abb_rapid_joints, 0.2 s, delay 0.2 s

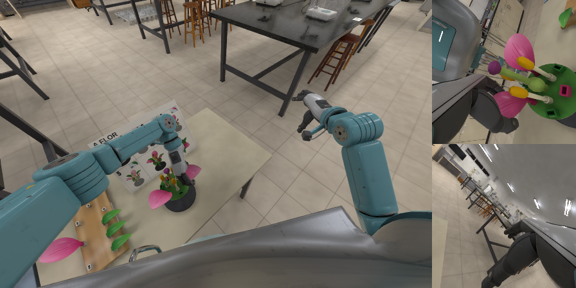R joints -7 27 20 131 20 -62 13, 442 -400 1146, 47 -9 -88, 87 -15 47, 96, tips 15 -12 123, 21 106 124, 4 106 125. L joints 60 4 -82 44 102 -93 -149, 392 25 954, -3 -32 -95, 100 1 -3, 49, tips 15 -14 124, 21 -79 125, 4 -78 124. Torso joints 490. Base. Head -13 53. Camera 94 -17 1538, 58 -13 -80, -23 -97 0
T_ROB_R: MoveAbsJ [-6.8,26.7,19.5,130.7,19.7,-62.1,13.2], vmax, fine, tool0;
T_ROB_R: g_MoveTo 96.0;
T_ROB_R: Set_thumb [15.0,-12.0,123.1];
T_ROB_R: Set_index [21.2,105.7,124.2];
T_ROB_R: Set_middle [4.0,106.3,125.3];
T_ROB_L: MoveAbsJ [60.4,3.5,-81.6,43.7,101.5,-92.5,-148.7], vmax, fine, tool0;
T_ROB_L: g_MoveTo 49.4;
T_ROB_L: Set_thumb [15.1,-13.9,124.0];
T_ROB_L: Set_index [20.8,-78.8,124.9];
T_ROB_L: Set_middle [4.1,-78.0,124.2];
Set_torso [490.0];
Set_base [0.0,0.0,0.0];
Set_head [-13.1,53.4];

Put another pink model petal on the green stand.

T_ROB_R: Set_index [21.2,105.6,124.3];
T_ROB_L: MoveAbsJ [60.4,3.5,-81.6,43.7,101.4,-92.4,-148.8], vmax, fine, tool0;
T_ROB_L: g_MoveTo 56.3;
T_ROB_L: Set_thumb [15.1,-10.9,124.0];
T_ROB_L: Set_index [20.9,-82.4,124.8];
T_ROB_L: Set_middle [4.1,-82.0,124.2];
Set_base [-0.1,0.1,0.0];
